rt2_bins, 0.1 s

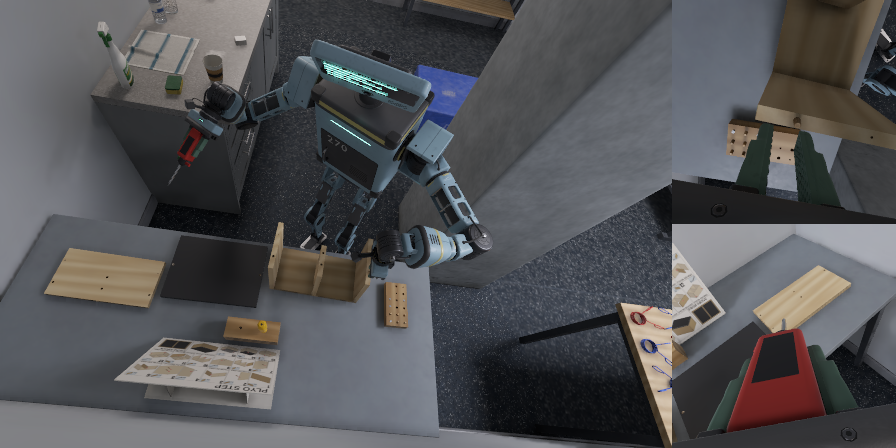R 492 -399 1160, 82 0 -58, -1 -100 0, 42. L 414 334 1057, 0 1 -100, -88 -48 -1, 20. Base. Camera 888 328 2058, -47 -17 -87, -57 81 15

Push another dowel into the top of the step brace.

0 128 128 128 128 128 128 181 126 134 122 128 128 128 208 128 128 128
